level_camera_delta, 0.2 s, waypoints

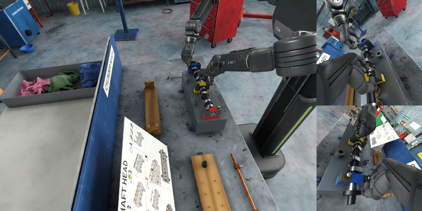R 131 592 869, 0 100 1, -40 1 -92, 11, tips 14 23 90, 15 56 92, 6 37 59, -8 33 51, -18 33 47. L 200 593 695, 0 100 -1, 36 -1 -93, 11, tips 15 -23 90, 15 -55 92, 6 -36 60, -8 -34 52, -18 -33 47. Base. Camera 773, -6 73 68, 100 9 0

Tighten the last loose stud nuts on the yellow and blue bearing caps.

R501499497499441500499t500502500i500497499m500500502r500500503l501500502 L500499500501441501498t499497500i500502500m500500502r500500502l500500502 B500500500
